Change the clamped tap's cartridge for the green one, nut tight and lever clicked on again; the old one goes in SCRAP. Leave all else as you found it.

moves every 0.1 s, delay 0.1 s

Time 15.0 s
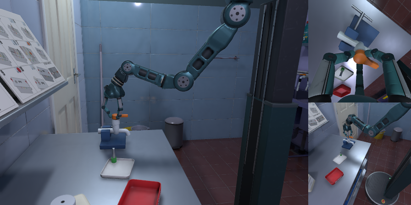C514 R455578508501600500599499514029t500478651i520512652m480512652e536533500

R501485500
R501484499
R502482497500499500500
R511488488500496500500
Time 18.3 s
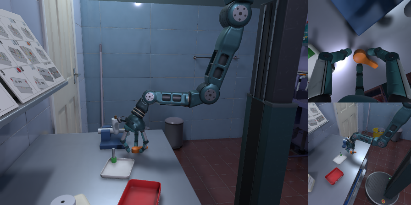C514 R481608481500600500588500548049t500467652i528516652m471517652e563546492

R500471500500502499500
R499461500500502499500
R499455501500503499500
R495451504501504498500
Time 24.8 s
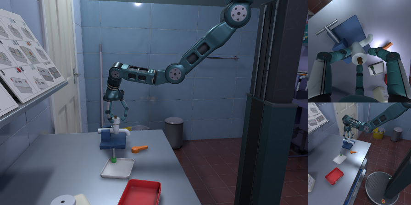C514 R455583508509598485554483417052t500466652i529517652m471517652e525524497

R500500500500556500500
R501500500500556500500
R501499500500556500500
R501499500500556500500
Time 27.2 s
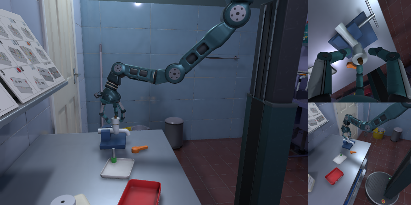C514 R455583508516599506592483536052t500466652i529517652m470517652e527525501

R500500500500529500500
R500500499500519500500t500502500i498499500m502499500
R500500499500510500500t500507500i494496500m507496500
R500499500500504500500t500511500i490494500m510494500
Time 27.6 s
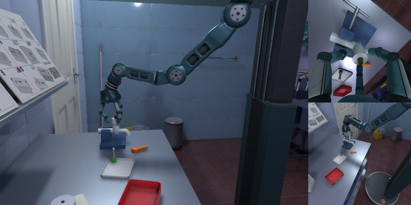C514 R454583508517598501598483506047t500468652i528516652m472516652e527526500

Rt500503500i499499500m501499500
Rt500507497i490494496m510494496
R500500500500500500500t500517492i476486487m523487487
R500500500t500521490i473484484m527485484
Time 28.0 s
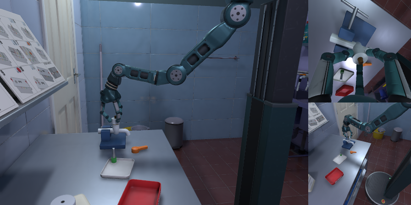C514 R455583508517598501598483505035t500475651i523513651m478513651e527526500

R500499500500499500500t500524488i469482480m530483480
R500499500500490500500t500519492i475485486m524486486
R500499500500477500500t500518492
R501499499500462500500
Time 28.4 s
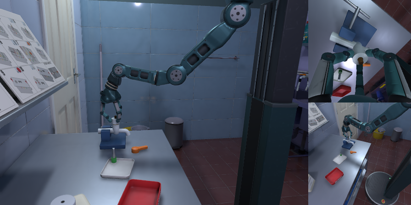C514 R455583508517599504597483520034t500475651i522513651m479512651e527526501

R501499499500450500500t500520491i473484484m526485485
R501499499500444499500t500523489i470482481m529483482
R501499500500442499500t500526486i467480477m532482478
R501499500500442500500t500527485i465480475m533481476
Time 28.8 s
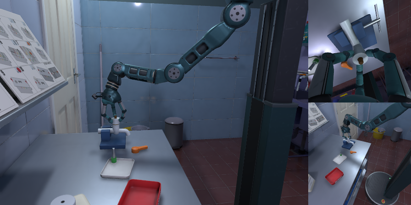C514 R455583507511598514564482574033t500475651i522513651m479512651e526524502

R501499500500442500500
R501499500500442500500t500526486
R501499501500442499500
R500499501501442499500
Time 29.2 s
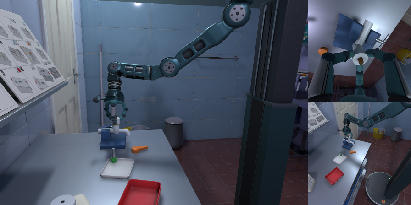C514 R455583507496599517478483596033t500476650i522513651m479512651e518515504

R500499501501443500500
R500499501501443500500
R500499501501443500500
R499500501501442500500
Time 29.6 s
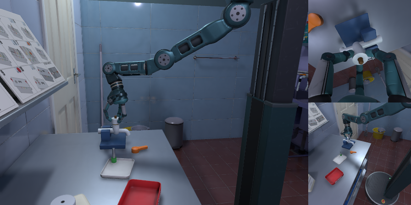C514 R455583508485598510421483558033t500476650i522513651m479512651e514509504

R499500501501442500500
R499500501502442500500
R499500501502442501500
R498500500501442501500
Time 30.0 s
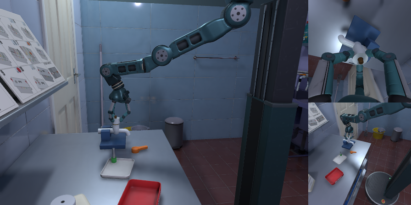C514 R455583508483598496403483481033t500476650i522513651m479512651e511505501

R498500500501442501500
R498500500501441501500
R498500500501441501500
R498500499501442501500
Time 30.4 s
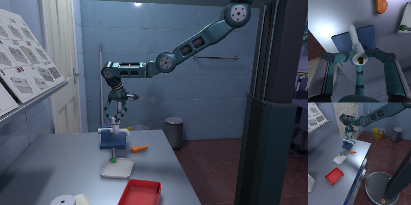C514 R455583508493598483458482411033t500476650i522513651m479512651e517514498

R499500499501442502500
R499500499501442502500
R499500499501442501500
R499500499500442501500
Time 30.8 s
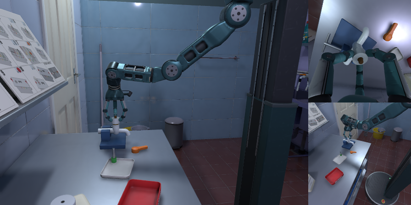C514 R455583508507598484537483409033t500476650i522513651m479512651e523522497

R499501499500443501500
R500501499500450501500
R500500499500459501500
R500501499499470501500
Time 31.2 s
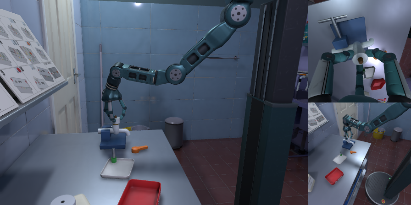C514 R455583508515599492585483450033t500476650i522513651m479512651e526525498

R500501500499480500500t500520491i472483483m526485485
R500500500499489500500t500507497i490494496m510495496
Rt500499500i500500501m500500501
R500501500500502500500t500499500i501501500m499500500
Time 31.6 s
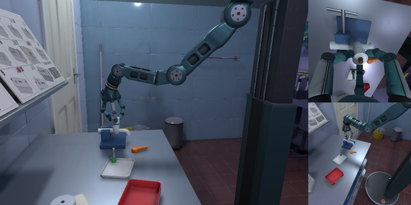C514 R455583508517599496595483474034t500475651i523513651m478512651e527526499

R500501501500509500500t500498500i501501500m499501500
R500501501500520500500t500498500i501501499m499501499
R501501501500531500500t500496500i503502500m497502500
R501500500500543500500m497502499
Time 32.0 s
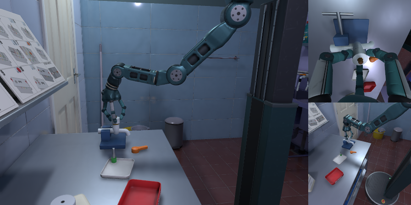C514 R455583508515598491585483450040t500471651i525514651m476514651e527525498

R500500501500551500500t500499500i502501500
R500500501500555500500t500498500i502501500m497502500
R501500500500556500500t500498501i502501500m497502501
R501499500500556500500t500497501
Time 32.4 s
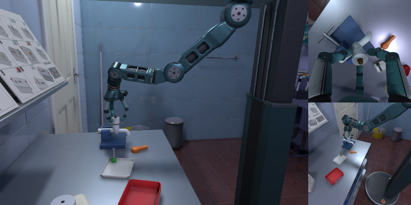C514 R455583508506598483536482408046t500469651i527516652m473516651e524523497

R500499500500556500500i502501501
R500500500500556500500t500498501
R501500499500556500500
R501500499500557499500
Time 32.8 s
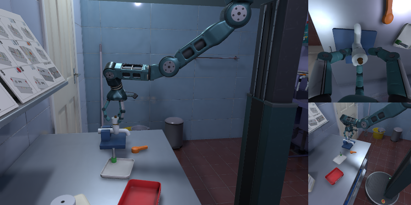C514 R455583508490598485450482415051t500466652i530517653m471517652e517515497

R501499499500556499500
R500499500500556500500
R500500500500556500500
R500500500500556500500
